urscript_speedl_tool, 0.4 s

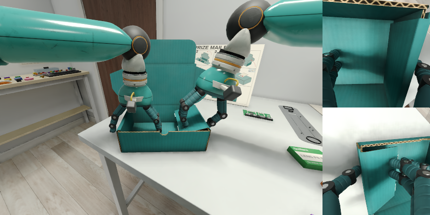R 96 185 273, -29 96 0, -96 -29 -2, 47, tips 0 -35 145, 12 30 147, -12 30 146. L -77 228 298, -7 100 0, -100 -7 -2, 126, tips 0 73 145, 12 -72 147, -12 -72 147. Base. Head -3 27. Camera 251, 0 45 89, 100 0 0

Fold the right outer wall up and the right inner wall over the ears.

speedl(in_tool([0.000, -0.025, 0.030, 0.13, 0.00, -0.01]), a=5) # right
rq_move(199) # right
set_thumb([0.000, 0.000, 0.000]) # right
set_index([0.000, 0.000, 0.000]) # right
set_middle([0.000, 0.000, 0.000]) # right
speedl(in_tool([0.000, 0.000, 0.000, 0.00, 0.00, 0.00]), a=5) # left
rq_move(5) # left
set_thumb([0.000, 0.000, 0.000]) # left
set_index([0.000, 0.000, 0.000]) # left
set_middle([0.000, 0.000, 0.000]) # left
set_base([0.000, 0.000, 0.000])
set_head([0.00, 0.00])
